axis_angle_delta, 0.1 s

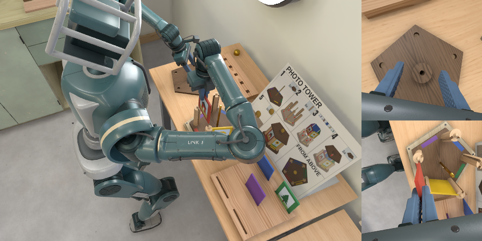R 331 -93 264, 0 0 -100, 100 0 0, 4. L 424 211 78, 39 -25 -89, -55 -84 -1, 59. Base. Camera 24 -649 1052, 20 52 -83, 93 -38 -1

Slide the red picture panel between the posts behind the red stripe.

right position: -0.1 0.0 -0.9; rotation: 0.42 -0.29 0.86 0.1; gripper: 0.0
left position: 0.0 0.0 0.0
